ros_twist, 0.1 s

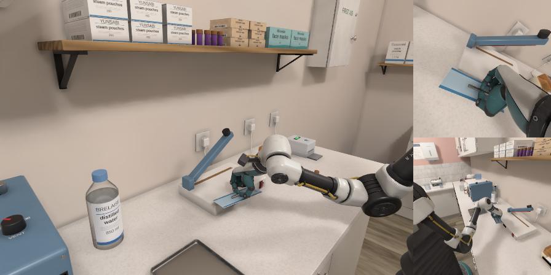R 451 -415 978, 10 6 -99, 52 -85 0, 0, tips 18 34 106, 20 52 108, 6 45 63, -10 43 56, -22 42 51. Camera 557 311 1429, 1 -95 -32, -100 -1 1

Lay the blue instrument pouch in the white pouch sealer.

twist: {linear: {x: -0.008, y: -0.073, z: -0.005}, angular: {x: -0.02, y: 0.01, z: -0.74}}
gripper: {position: 0.000}
thumb: {thumb_x: 0.000, thumb_y: 0.000, thumb_z: 0.000}
index: {index_x: 0.000, index_y: 0.000, index_z: 0.000}
middle: {middle_x: 0.000, middle_y: 0.000, middle_z: 0.000}
ring: {ring_x: 0.000, ring_y: 0.000, ring_z: 0.000}
little: {little_x: 0.000, little_y: 0.000, little_z: 0.000}
